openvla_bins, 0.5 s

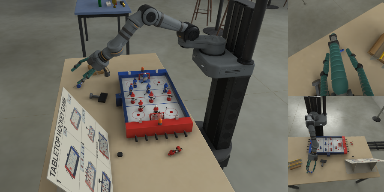R -377 -117 1380, -77 46 45, -18 -82 54, 80. Base. Camera 739, 1 -83 -55

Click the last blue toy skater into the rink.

124 139 138 126 130 131 159 128 128 128
